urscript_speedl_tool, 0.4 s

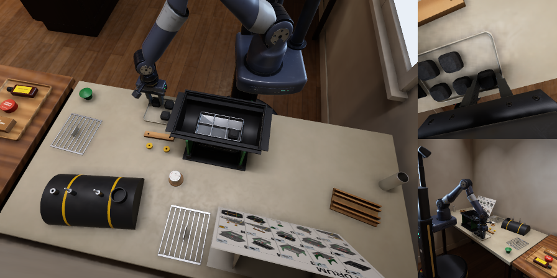R -217 838 631, 0 100 1, -98 0 20, 39. Base. Camera 1630, 1 88 47, 100 -1 0

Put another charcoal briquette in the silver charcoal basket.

speedl(in_tool([0.002, 0.001, -0.017, 0.00, 0.00, 0.00]), a=5)
rq_move(191)
set_base([0.000, 0.000, 0.000])
